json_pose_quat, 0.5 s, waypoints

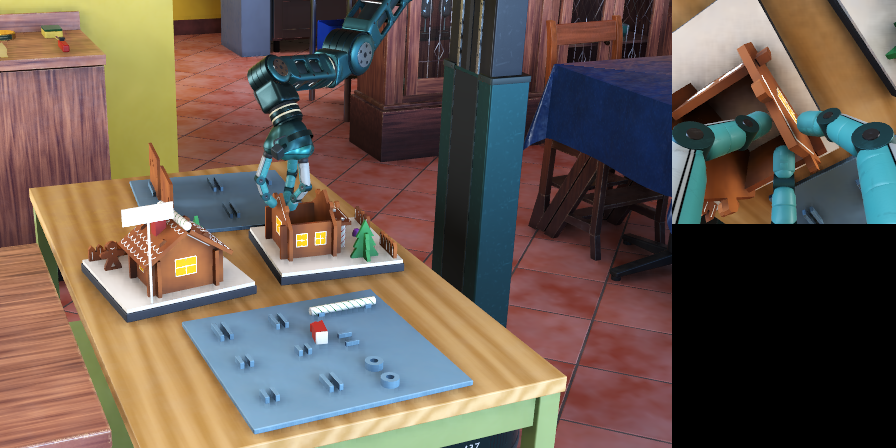R 529 345 123, 10 0 -100, 43 -90 4, 25, tips 0 -20 153, 18 10 152, -18 10 153. Base. Camera 1156 2061 783, -37 -86 -36, -92 39 2
{"arm": {"position": [0.529, 0.345, 0.123], "rotation": [0.011, 0.974, 0.220, 0.047], "gripper": 0.025, "thumb": [0.000, -0.020, 0.153], "index": [0.018, 0.010, 0.152], "middle": [-0.018, 0.010, 0.153]}, "base": [0.000, 0.000, 0.000]}

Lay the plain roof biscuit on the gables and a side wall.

{"arm": {"position": [0.531, 0.344, 0.152], "rotation": [0.011, 0.974, 0.220, 0.050], "gripper": 0.059, "thumb": [0.000, -0.040, 0.152], "index": [0.035, 0.020, 0.152], "middle": [-0.035, 0.020, 0.153]}}
